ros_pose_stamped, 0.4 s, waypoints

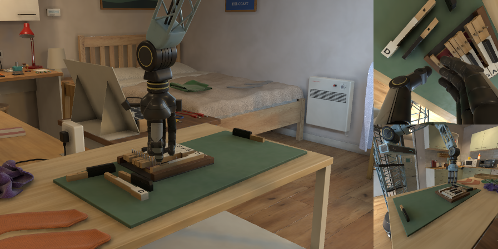R 750 165 94, 3 -6 -100, 40 -91 7, 16, tips 0 -21 176, 30 19 178, 0 19 178, -30 19 178. Camera 144 1132 473, 46 -85 -26, -88 -47 0
pose: {position: {x: 0.7495, y: 0.1654, z: 0.0943}, orientation: {x: 0.978, y: 0.206, z: 0.006, w: 0.034}}
gripper: {position: 0.0163}
thumb: {thumb_x: 0.0000, thumb_y: -0.0211, thumb_z: 0.1761}
index: {index_x: 0.0303, index_y: 0.0188, index_z: 0.1782}
middle: {middle_x: 0.0000, middle_y: 0.0185, middle_z: 0.1778}
ring: {ring_x: -0.0303, ring_y: 0.0186, ring_z: 0.1779}

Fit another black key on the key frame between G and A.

pose: {position: {x: 0.7654, y: 0.2259, z: 0.0793}, orientation: {x: 0.996, y: -0.083, z: -0.005, w: 0.028}}
gripper: {position: 0.0161}
thumb: {thumb_x: 0.0000, thumb_y: -0.0210, thumb_z: 0.1762}
index: {index_x: 0.0303, index_y: 0.0187, index_z: 0.1783}
middle: {middle_x: 0.0000, middle_y: 0.0184, middle_z: 0.1779}
ring: {ring_x: -0.0303, ring_y: 0.0184, ring_z: 0.1779}
